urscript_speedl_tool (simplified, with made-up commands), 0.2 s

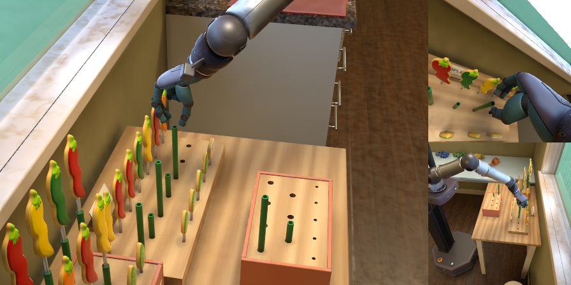R -75 670 1091, 0 100 0, -88 0 47, 25, tips 15 27 124, 24 67 125, 6 67 125, -10 40 66, -22 39 59. Base. Camera 863, 1 56 83, 100 -2 0

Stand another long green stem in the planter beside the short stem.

speedl(in_tool([-0.002, -0.004, 0.104, 0.00, 0.00, 0.00]), a=5)
rq_move(187)
set_thumb([0.000, 0.000, 0.000])
set_index([0.000, 0.000, 0.000])
set_middle([0.000, 0.000, 0.000])
set_ring([0.000, 0.000, 0.000])
set_little([0.000, 0.000, 0.000])
set_base([0.000, 0.000, 0.00])
